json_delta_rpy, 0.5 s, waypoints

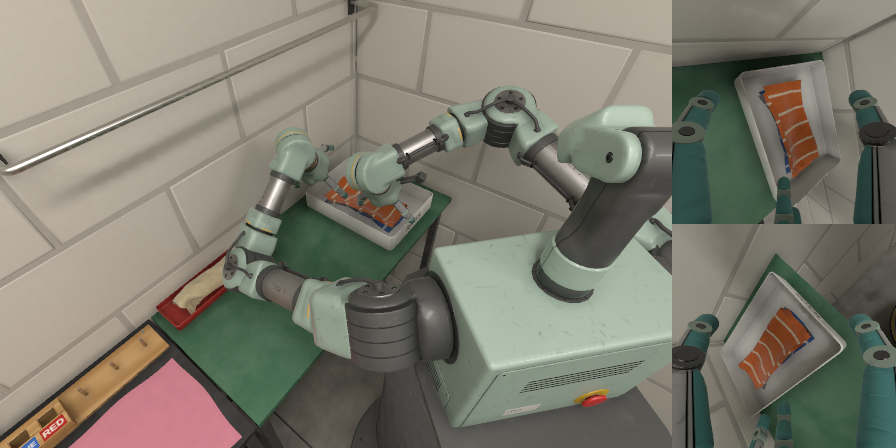R 490 72 997, 51 -39 -77, -61 47 -64, 142, tips 0 -83 146, 71 41 146, -71 41 146. L 611 232 995, 55 -30 -78, 68 -38 63, 142, tips 0 83 147, 71 -41 147, -71 -41 147. Base. Camera -189 309 1625, 69 -9 -72, -16 -99 -3

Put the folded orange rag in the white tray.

{"right": {"position": {"x": -40.7, "y": -27.1, "z": 43.4}, "rotation": {"roll": -3.4, "pitch": -4.3, "yaw": 11.5}, "thumb": {"thumb_x": 0.0, "thumb_y": 0.6, "thumb_z": -0.1}, "index": {"index_x": -0.3, "index_y": -0.3, "index_z": 0.0}, "middle": {"middle_x": 0.3, "middle_y": -0.3, "middle_z": 0.0}}, "left": {"position": {"x": -63.1, "y": 17.6, "z": 44.0}, "rotation": {"roll": -2.4, "pitch": -5.0, "yaw": 8.6}, "thumb": {"thumb_x": 0.0, "thumb_y": -0.8, "thumb_z": 0.0}, "index": {"index_x": 0.3, "index_y": -0.3, "index_z": 0.3}, "middle": {"middle_x": 0.1, "middle_y": 0.0, "middle_z": 0.1}}, "base": {"forward": 0.0, "left": -0.1, "turn_left": 0.0}}
